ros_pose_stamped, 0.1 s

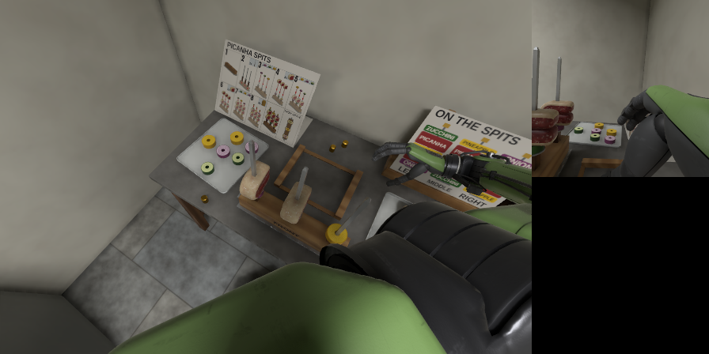R 296 -475 236, 24 68 -69, 83 22 51, 70, tips 15 4 125, 21 89 125, 4 89 125, -12 90 121. Base. Camera 111 -27 803, 46 -20 -87, -40 -92 0
pose: {position: {x: 0.2962, y: -0.4747, z: 0.2358}, orientation: {x: -0.491, y: -0.777, z: -0.383, w: 0.086}}
gripper: {position: 0.0703}
thumb: {thumb_x: 0.0151, thumb_y: 0.0041, thumb_z: 0.1247}
index: {index_x: 0.0215, index_y: 0.0893, index_z: 0.1253}
middle: {middle_x: 0.0039, middle_y: 0.0894, middle_z: 0.1254}
ring: {ring_x: -0.0123, ring_y: 0.0899, ring_z: 0.1215}
base: {forward: 0.0000, left: 0.0000, turn_left: 0.000}

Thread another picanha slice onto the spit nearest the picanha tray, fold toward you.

pose: {position: {x: 0.2691, y: -0.5159, z: 0.1994}, orientation: {x: -0.593, y: -0.722, z: -0.340, w: 0.109}}
gripper: {position: 0.0702}
thumb: {thumb_x: 0.0151, thumb_y: 0.0042, thumb_z: 0.1247}
index: {index_x: 0.0214, index_y: 0.0895, index_z: 0.1257}
middle: {middle_x: 0.0040, middle_y: 0.0889, middle_z: 0.1254}
ring: {ring_x: -0.0122, ring_y: 0.0894, ring_z: 0.1214}
